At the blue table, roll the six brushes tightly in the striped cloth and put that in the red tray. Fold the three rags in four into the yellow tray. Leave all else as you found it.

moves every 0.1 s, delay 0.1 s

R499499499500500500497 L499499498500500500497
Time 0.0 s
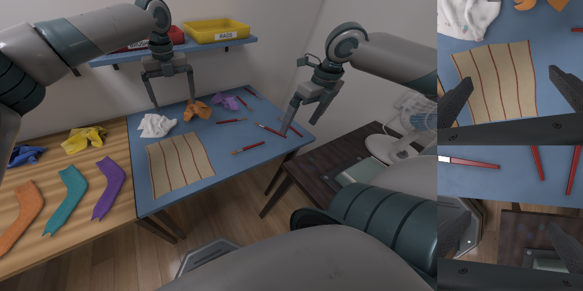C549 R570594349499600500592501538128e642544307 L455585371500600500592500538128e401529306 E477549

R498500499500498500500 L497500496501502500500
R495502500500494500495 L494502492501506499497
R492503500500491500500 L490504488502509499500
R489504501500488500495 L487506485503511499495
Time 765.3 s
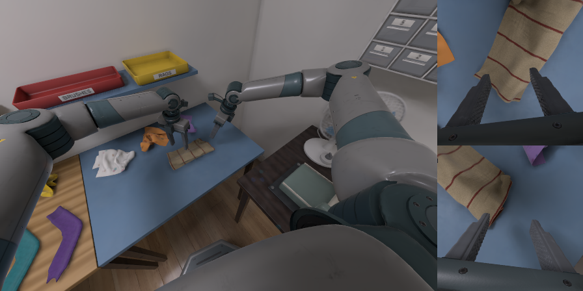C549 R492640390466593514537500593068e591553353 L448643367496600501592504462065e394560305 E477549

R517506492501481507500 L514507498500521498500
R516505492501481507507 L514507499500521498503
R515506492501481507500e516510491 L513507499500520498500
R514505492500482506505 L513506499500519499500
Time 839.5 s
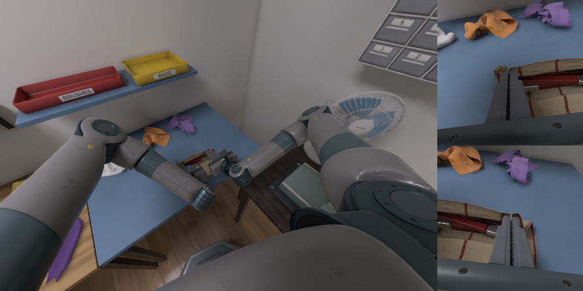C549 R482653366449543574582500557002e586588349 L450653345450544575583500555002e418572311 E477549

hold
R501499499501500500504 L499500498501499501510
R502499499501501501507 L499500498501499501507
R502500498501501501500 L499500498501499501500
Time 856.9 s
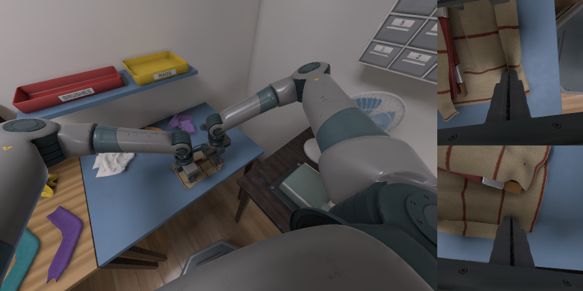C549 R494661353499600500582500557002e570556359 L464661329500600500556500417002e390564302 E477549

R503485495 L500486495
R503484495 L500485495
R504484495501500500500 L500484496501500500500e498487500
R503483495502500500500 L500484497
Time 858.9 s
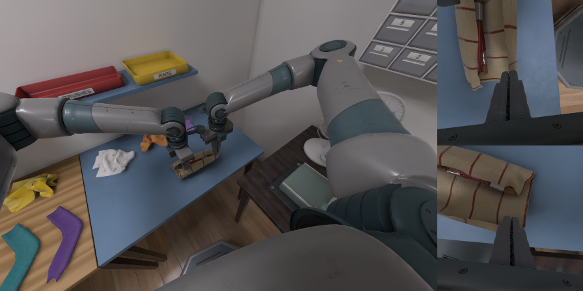C549 R493638354495600506583500556002e575542358 L461638333497600506556507417002e386547301 E477549

R495493507499500499500e492494501 L494493507499500500500
R492490511499500498500 L491490511498500499500
R491488514498500498500 L489488513498500499500
R489486515498500498500 L487487515498500499500
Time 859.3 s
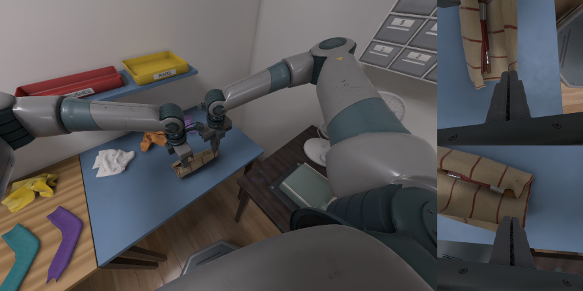C549 R492636357496600505583501556002e574540358 L460636335497600505556506417002e386547301 E477549

R489487516498500498500 L487488515498500499500e496493497
R489490516498500497500 L488490515497500498500
R489492515498499497500 L488492515497500498500
R490495515498499498500 L488495514497500498500
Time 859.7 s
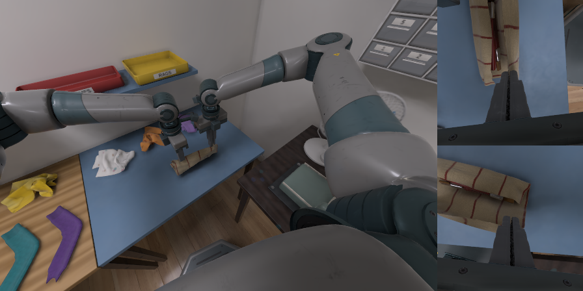C549 R488632362498600502583500556002e569538358 L456632341499600502556502417002e384544300 E477549

R490497514498500498500 L489498513497500498500
R490500514497500498500 L489500513497500498500
R490500514497500497500 L489501513497500498500
R491501513497500497500 L489501513497500499500
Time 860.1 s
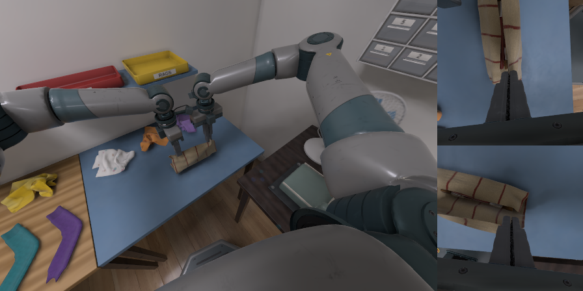C549 R484630368500600499583500556002e564538359 L452631346502600498556497417002e383545299 E477549

R491500512497500497500e481501502 L490501512497500499500
R493500510 L492500510498500499500
R495499508499500498500 L494500507498500499500
L496500504499500499500
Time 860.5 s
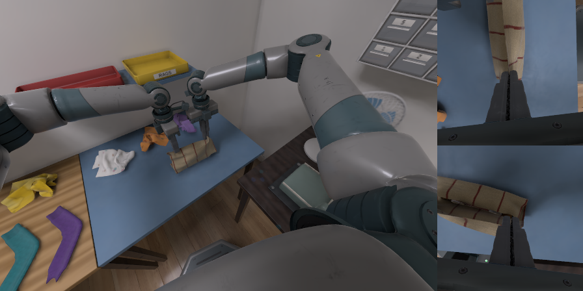C549 R481631372503600494583501556002e558539360 L449632351504600494556493417002e384547299 E477549

R499499502
hold
hold
hold
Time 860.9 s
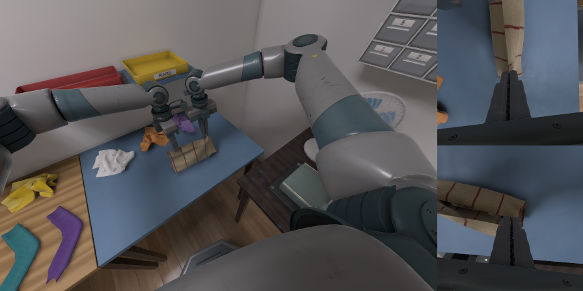C549 R480631374504600494583500556002e557539360 L448632353505600493556491417002e384548299 E477549

R500500499
hold
R499501500 L498500500
R497503504499499499500 L496503504
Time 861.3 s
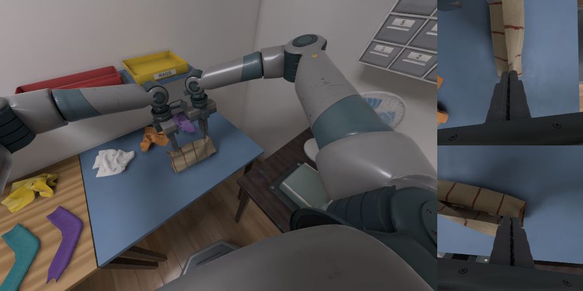C549 R480631374504600494583500556002e556539360 L448632353505600493556491417002e384548299 E477549

R494505508 L493506508499500500500
R492508512499500499500 L490509512498500499500
R490510514499500499500 L489510515
R490511514499500499500 L489511515499500499500
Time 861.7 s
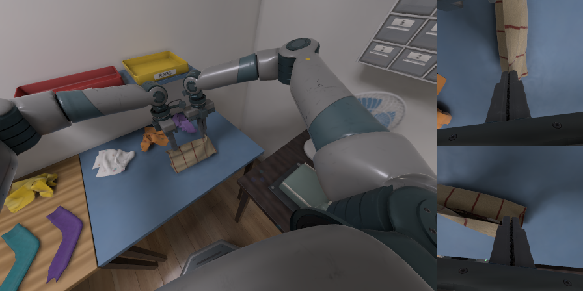C549 R478634377505600492583500556002e553541361 L445634356506599491556489418002e385550300 E477549

R491511513499500499500 L489512513499500499500
R491511512499500499500 L490512511498500499500
R492512511499500499500 L491513510
R493514510499500498500 L492514510499500500500
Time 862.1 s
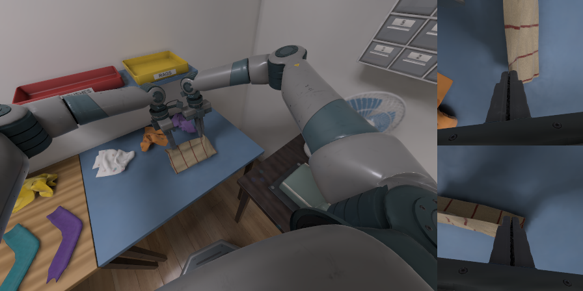C549 R474638382506599490583500556002e547546361 L442639361508599489555487418002e386554301 E477549

R494514509499500498500 L493515509499500499500e509510504
R495514507 L494515507
R496513505499499499500 L495514505499500499500
R497513504 L496513503499500500500
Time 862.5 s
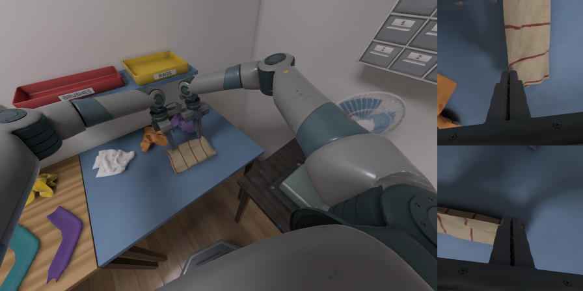C549 R472644386508599488583500556002e541551361 L440644365509599488555485418002e389558302 E477549

R498513502 L497513502499500500500
R498513502500500499500 L497513501
R499512502 L498513501
R499511501e490507498 L498511501500500500500
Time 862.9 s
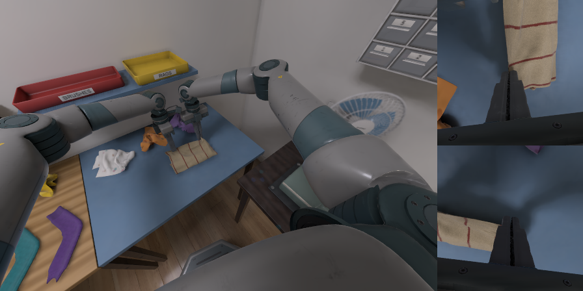C549 R471649387509599487582500557002e538555360 L439649366510599486555483418002e391562303 E477549

R499510500500500500500 L499510500
R499507500 L499508500499500500500
R500506500 L499506499
hold
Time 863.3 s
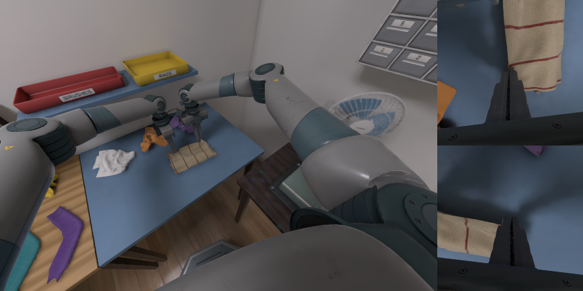C549 R471653388509599487583500557002e536557360 L438654367510598486555483418002e392565303 E477549

L499500499
R500499499500500499500
hold
hold
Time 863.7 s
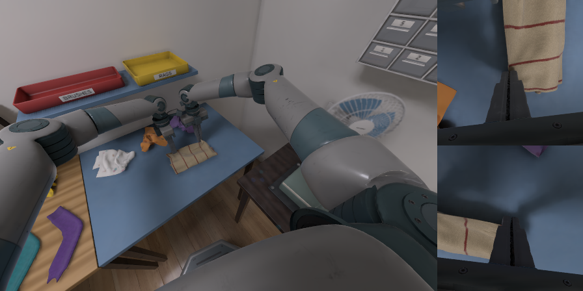C549 R471654388509599487583500556002e536558360 L438654367510598486555483418002e393566303 E477549

hold
R499499501 L499499501
R498499503 L498500502
R497500504 L497500503
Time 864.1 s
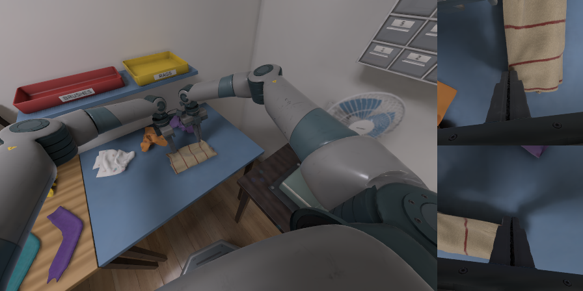C549 R470654388510599486583500556002e535558360 L438654367510598486555483418002e393566303 E477549

R497501504 L497501502
R498503502 L498503501
R499505500500500500500 L499505499500500499500
R501508499499500499500 L500508498499500499500
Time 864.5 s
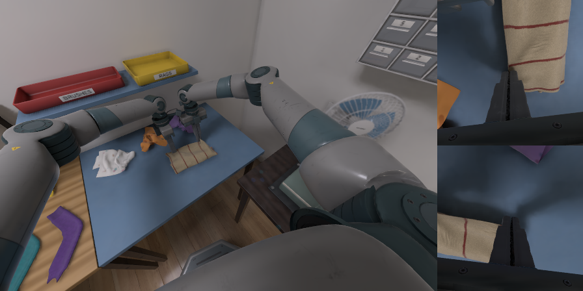C549 R469655390510599486583500556002e533559359 L437655368510598485555482418002e394566304 E477549

R501509498498500499500 L500510498498500499500
R501509498 L501510498498500499500
R501508498499500499500 L500508498
L500504498
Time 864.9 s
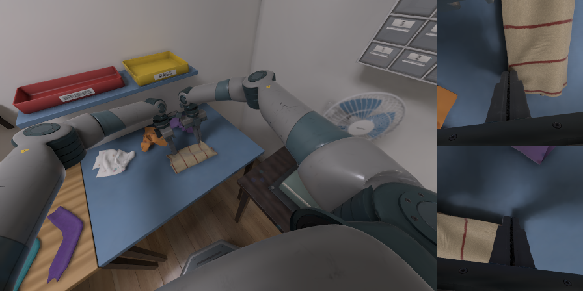C549 R470658389510598484583500556002e531562359 L437659368512598483555480419002e395569304 E477549

R500501499
R500499499
hold
hold
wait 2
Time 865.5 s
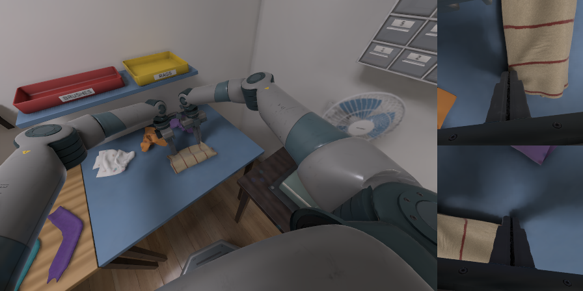C549 R470660389511598484583500556002e530563359 L437660368512598483555480419002e396570304 E477549

R501498499
R502498499
hold
R501499499
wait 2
R499499501 L498499500
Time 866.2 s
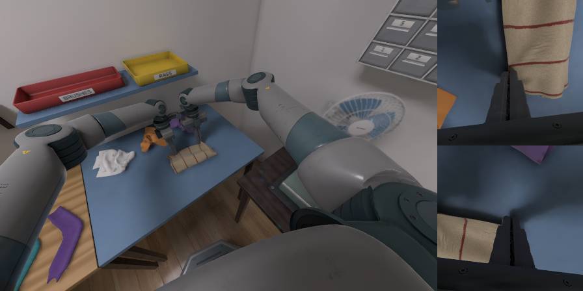C549 R470659389511598484583500556002e531563359 L438660368512598483555480419002e396570304 E477549

R499499502500499499511 L497499502499500500510
R499499502
R498498501500500500517 L499499501500500500514
hold
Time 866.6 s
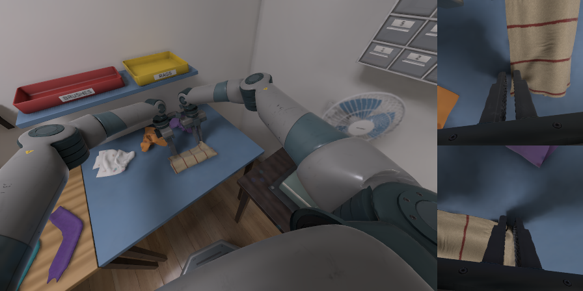C549 R470659390512598484582500557026e529564358 L437660369512598483555479419024e397571304 E477549

R499497499500500500504 L500497500501500500504
R500496500501500501500 L500496500
R500494500502500501500 L500494499502500501504
R501489499503500502500 L500489497503500502500
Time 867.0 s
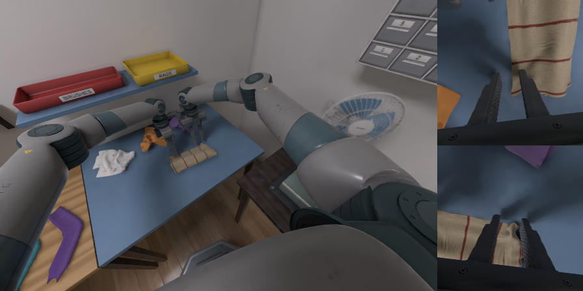C549 R469659391511598484583500556034e529563358 L437659369512598483555480419034e397570304 E477549

R503484497504500502504 L500483496503500503503
R505478495504500503500e517482504 L500477493504500503500e488482497
R507475494504500503500 L501475491504500503503e487479496
R508476494504500503500 L501477489504500502500
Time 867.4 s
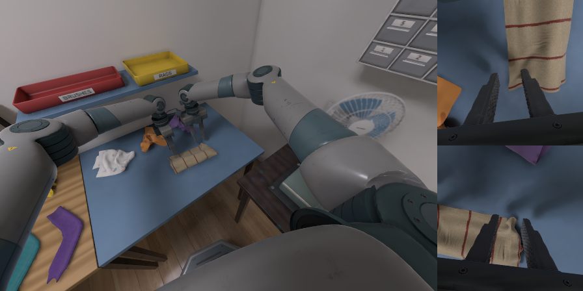C549 R470653390508599489583500556038e535559360 L437653368508599488556485418040e393566303 E477549

R508480494503500502504 L501481489503500502503
R507488494502499502500 L501487490
R506492495501498501500 L501492491502500501503
R506496495500496501500 L500495492
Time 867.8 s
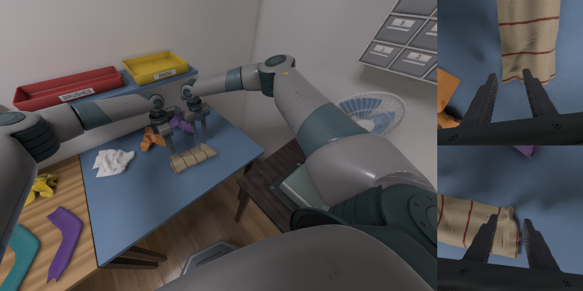C549 R473646389505600493582500557042e542552361 L437647365506599492556490418046e387559301 E477549

R506496496500494501505 L500496492502500501503
R507496495501492501500 L500497492
R507496496501490501503 L501497491501500501503
R507497496501488501500 L501497491501500501500
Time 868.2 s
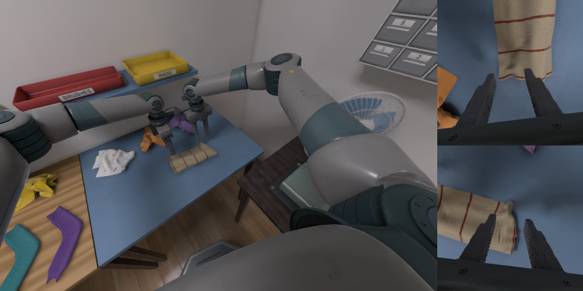C549 R475645387505600494577500563050e546551361 L437646362505600494556492418052e385558300 E477549

R506497496500486501503 L500497492501500501504
R506497496500485501500 L500497492501500501500
R507497496500484501503e505498500 L500497492501500501500
R507497496501482501500 L500497492
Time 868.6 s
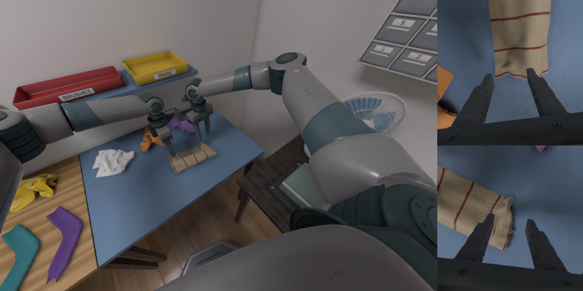C549 R477645386504600495565501576056e550550361 L437645360503600495556494417056e383556299 E477549

R506497496501481501503 L500497492501500501505
R506498496500480500500 L500497492
R507498496500480500503 L500498492501500500503
R507498496500479501500 L500498492501500500500
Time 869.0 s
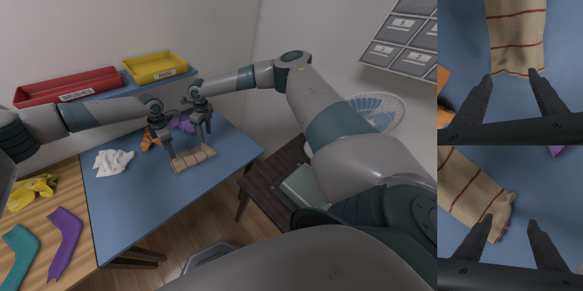C549 R480644385504600497545501589062e553549361 L437645357502600496556496417064e381555298 E477549

R506498496500479501503 L500498492501500501503
R506498496500478501500 L500498493501500501500
R506498497500478501503e503499500 L500498493501500501503
R506498497500478501500 L500498493e498496499
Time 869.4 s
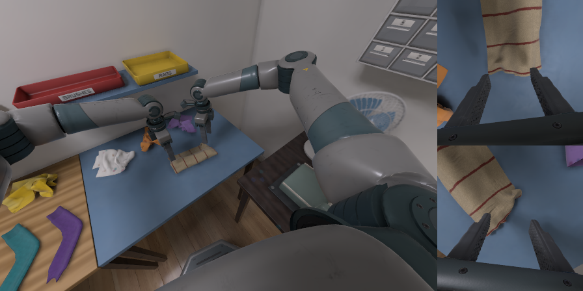C549 R482644384503600498519501598068e556549361 L437644355501600498556497417070e379555297 E477549

R505498497500479501503 L500498493
R505498497500479501500 L500498493
R505497498501479501500 L500498493501500500504
R505498497501480501500 L500498493
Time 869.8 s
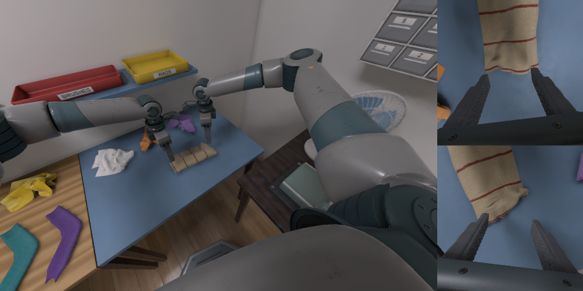C549 R484642384502600499492501600071e559548361 L437643353501600498556498417074e378552296 E477549

R504498497500480501504e503500500 L500499494
R504498497500481501500 L500499494
R504499497500482501500 L500499495500500501504
R504500497500484501500 L500499495
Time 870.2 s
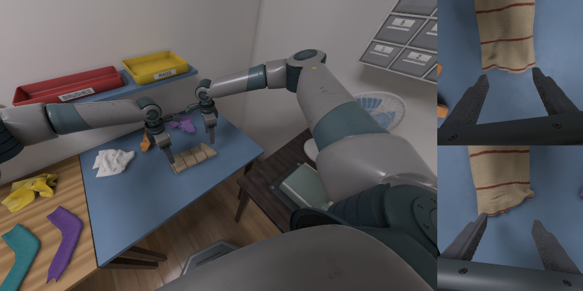C549 R486643383501600500468500595075e562548360 L437644351501600499556499417078e377552295 E477549

R503499498500486501504 L500498496501500500500
R503498498500487501500 L500498496501500500500
R502498498500489500500 L499499496
R502498497501490500500 L500499496
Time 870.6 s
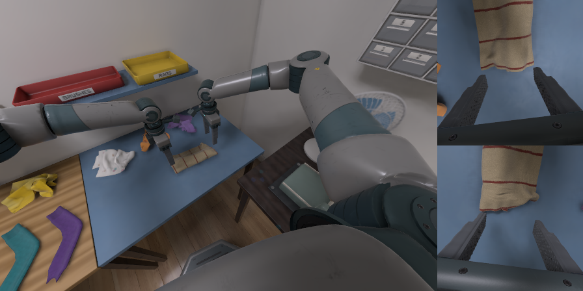C549 R487643383500600500451500587079e564549360 L437643350500600500556500417078e376552295 E477549

R502499498501492500500 L500499496500500500503
hold
hold
hold
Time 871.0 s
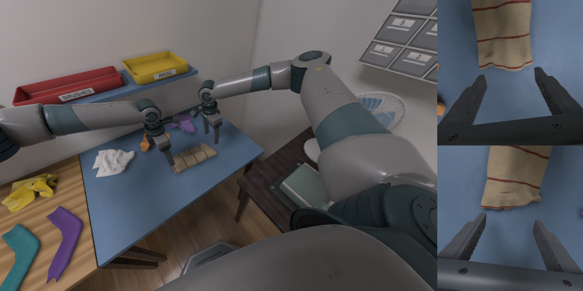C549 R487643382500600501444499583079e565549360 L437643349500600500556500417081e376552294 E477549

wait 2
R501504493500500500503 L502504498500501500500
R502509488500501500507 L504509497500502500507
R503515484500502500500e501507500 L507515496
R504517483e501506500 L507517496501502500505
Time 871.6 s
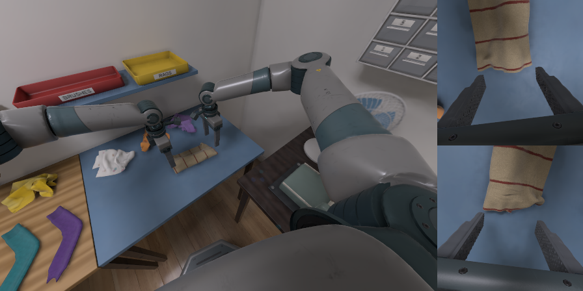C549 R488645380500600501444499583086e566550360 L438646349500600500555500417088e377553295 E477549

R503518484500502500500 L507518495501502500500
R503517487500502500500 L505517496
R501516491 L504516497500501500500
R500514495 L502515498
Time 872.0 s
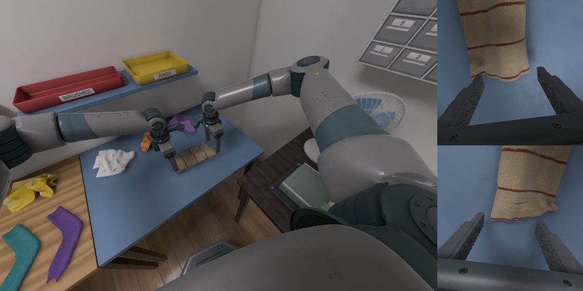C549 R489652375500600501446499584086e566552360 L440652348500600500553500415090e378557296 E477549

R500514497 L501515498
R500513499 L500514499
R500512499 L500512499
R499511499 L500511499
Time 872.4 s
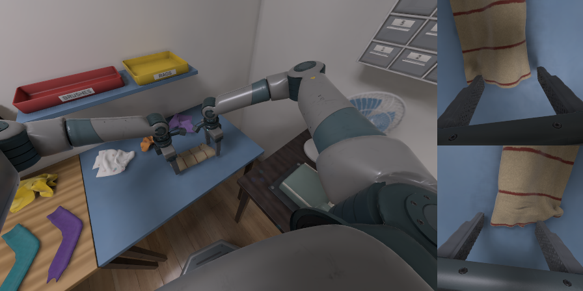C549 R489657375500600501447499585086e566556360 L441658347500600500553500415090e379561296 E477549

R499509498 L500509499
R499507498 L500507499
R500504498
L500501499
